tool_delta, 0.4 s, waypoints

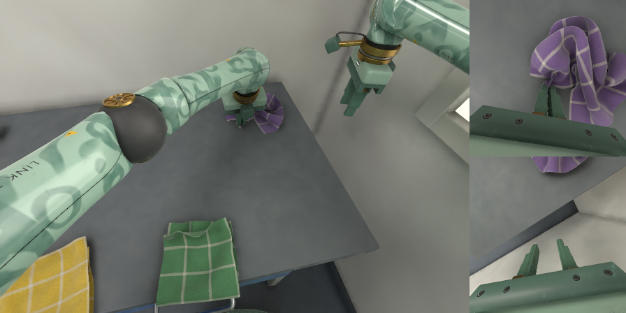R 280 335 422, -1 100 0, 12 0 99, 36. L 19 449 490, -5 97 25, 98 0 21, 4. Base. Head 0 52. Camera 1324, 0 79 62, 100 0 0

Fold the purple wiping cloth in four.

R509500503500500497500 L498497497500499500502 B500500500 E500500
